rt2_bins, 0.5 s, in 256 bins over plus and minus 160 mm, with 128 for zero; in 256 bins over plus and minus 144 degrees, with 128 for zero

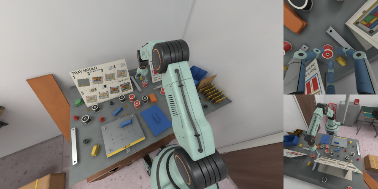R 608 -90 930, 9 -2 -100, 97 23 8, 41, tips 0 -29 146, 25 14 147, -25 15 147. Base. Head -25 52. Camera 40 178 1521, 56 -26 -79, -42 -91 0

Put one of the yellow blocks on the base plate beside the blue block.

0 212 112 111 118 127 172 181 128 128 128 128 128 128 128 128 128 128 128 128 128 128
